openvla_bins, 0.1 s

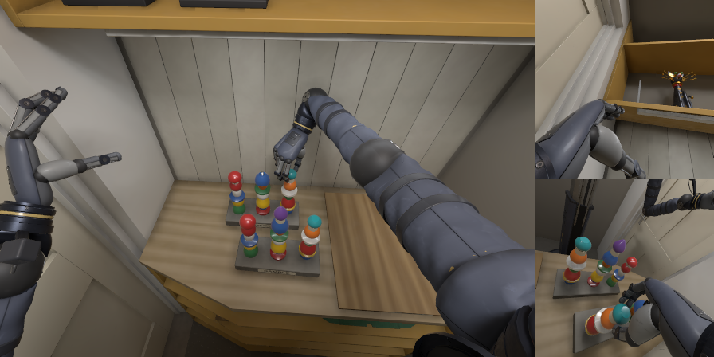R 71 -17 756, 0 68 73, -69 53 -50, 39, tips 15 20 125, 24 73 126, 6 74 125, -10 40 66, -21 39 59. L -293 -82 394, 49 -62 62, 48 78 40, 96, tips 15 12 123, 21 -106 124, 4 -106 125, -13 -107 122, -28 -104 102. Camera 787, 0 -68 -73

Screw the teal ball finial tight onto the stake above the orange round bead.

128 128 128 128 131 131 42 128 125 128 128 128 128 128 129 128 128 128 128 128 128 128 128 128 128 128 128 128 255 128 128 128 128 128 128 128 128 128 128 128 128 128 128 128
